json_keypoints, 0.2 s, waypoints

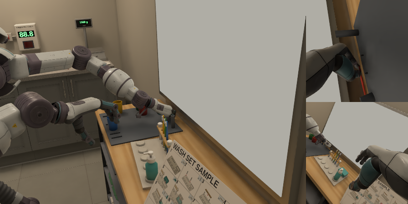R 567 -374 347, 39 25 -89, 76 46 46, 85, tips 21 5 153, 33 111 155, 9 111 154. L 967 371 34, 54 64 -55, -74 67 5, 1, tips 21 -42 153, 25 -72 155, 9 -55 79. Base. Camera 613 -1239 762, 14 92 -36, 98 -17 -5
{"right": {"points": [520.4, -403.6, 453.8, 527.3, -397.9, 323.0, 607.1, -349.3, 371.8], "thumb": [21.5, 4.9, 153.4], "index": [33.4, 110.6, 154.5], "middle": [8.6, 110.8, 154.1]}, "left": {"points": [902.1, 294.9, 99.6, 959.5, 378.3, 34.2, 974.9, 364.2, 33.2], "thumb": [21.3, -42.0, 152.7], "index": [24.5, -71.6, 154.7], "middle": [9.1, -55.1, 79.1]}, "base": [0.0, 0.0, 0.000]}

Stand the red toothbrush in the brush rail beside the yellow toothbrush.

{"right": {"points": [520.5, -403.5, 453.7, 527.4, -397.9, 322.9, 607.2, -349.3, 371.7], "index": [33.5, 111.0, 154.6], "middle": [8.5, 111.6, 154.1]}, "left": {"points": [891.4, 293.9, 104.3, 949.4, 376.7, 39.0, 964.1, 363.2, 38.0], "thumb": [22.4, -46.0, 152.2], "index": [24.5, -69.1, 154.2], "middle": [9.1, -55.1, 78.9]}, "base": [0.1, 0.0, 0.000]}
